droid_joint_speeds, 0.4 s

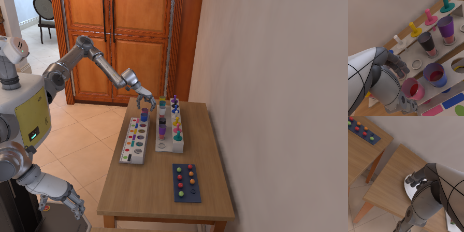R joints -15 89 37 130 -97 78 -143, 406 -387 226, 0 0 -100, 100 0 0, 104, tips 9 -10 133, 25 112 135, 7 113 135, -11 113 131. L joints 35 105 -57 126 53 -38 62, 535 495 108, 0 0 -100, -100 -7 0, 64, tips 12 -10 134, 26 -90 136, 7 -90 136, -11 -45 68. Torso joints 707. Base. Camera 728 -884 908, 0 86 -52, 99 6 10

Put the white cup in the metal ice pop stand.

[0.00, 0.01, -0.01, 0.00, 0.00, -0.01, 0.00, 0.00, 0.000, 0.000, 0.000, 0.000, 0.000, 0.000, 0.000, 0.000, 0.000, 0.000, 0.000, 0.000, 0.22, -0.18, 0.11, -0.31, 0.45, -0.22, -0.43, 0.37, 0.000, 0.000, 0.000, 0.000, 0.000, 0.000, 0.000, 0.000, 0.000, 0.000, 0.001, 0.002, 0.000, 0.000, 0.000, 0.000]
